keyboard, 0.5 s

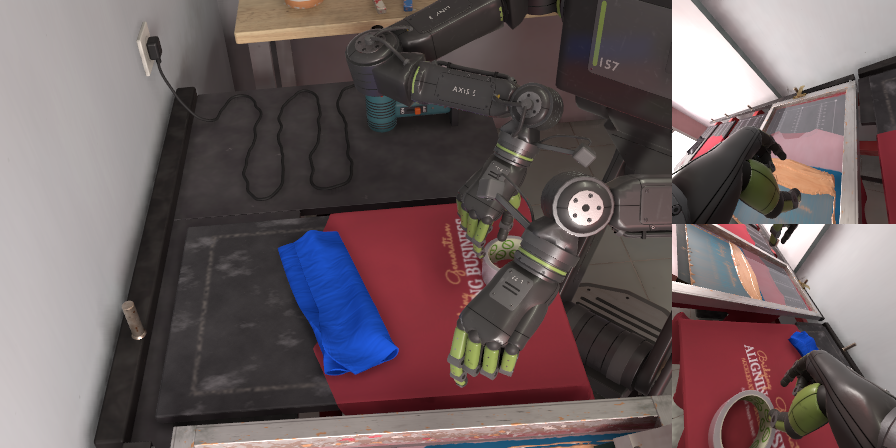R 174 850 886, 0 100 2, -74 1 -67, 22, tips 15 21 125, 16 72 125, 6 44 74, -10 40 66, -22 39 60. L 108 744 569, -11 99 -9, 74 14 65, 28, tips 15 -17 124, 15 -77 125, 6 -44 74, -10 -41 66, -21 -39 60. Camera 946, -6 66 74, 100 8 0

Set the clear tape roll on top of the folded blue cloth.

R> d4 f16 s6 x1
